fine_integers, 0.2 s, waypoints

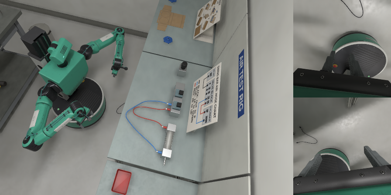R 461 -277 806, 14 1 -99, 1 -100 -1, 110. L 324 299 590, -20 -5 -98, 24 -97 0, 35. Base. Camera 1002 -561 2177, -16 44 -89, 88 46 7
46143,-27696,80567,-31264,-121,-2130,11000,32432,29880,59024,30771,3726,-3227,3540,0,0,0

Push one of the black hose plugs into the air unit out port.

46143,-27697,80529,-31265,-121,-2130,11000,32736,30212,57758,30720,4271,-3119,3539,-11,10,0
